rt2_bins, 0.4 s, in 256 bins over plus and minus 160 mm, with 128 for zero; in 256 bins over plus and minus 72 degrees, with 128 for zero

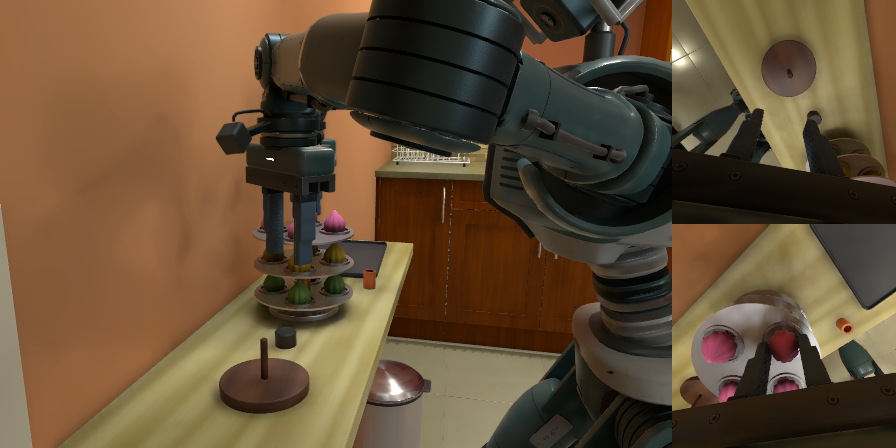R 459 -49 1020, -1 0 -100, -41 -91 0, 31. L 389 241 1030, 2 -1 -100, 83 -56 2, 46. Base. Camera 188 800 1188, 24 -95 -21, -97 -25 1

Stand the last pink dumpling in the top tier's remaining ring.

0 128 128 125 128 128 127 143 128 128 128 128 128 128 149 128 128 128
